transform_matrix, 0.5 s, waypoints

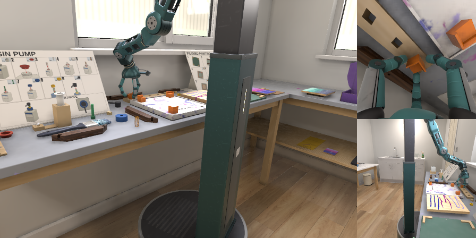R 465 -105 798, 0 0 -100, -1 100 0, 48, tips 0 -32 152, 28 16 152, -28 16 153. Base. Camera -386 896 1086, 46 -83 -31, -87 -49 5
matrix: -1.000 -0.006 0.001 0.465 -0.006 1.000 0.002 -0.105 -0.001 0.002 -1.000 0.798; gripper: 0.048; thumb: 0.000 -0.032 0.152; index: 0.028 0.016 0.152; middle: -0.028 0.016 0.153
base: 0.000 0.000 0.000

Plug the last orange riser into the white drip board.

matrix: -1.000 -0.005 0.001 0.465 -0.005 1.000 0.002 -0.105 -0.001 0.002 -1.000 0.798; gripper: 0.034; thumb: 0.000 -0.029 0.152; index: 0.023 0.014 0.151; middle: -0.023 0.014 0.152
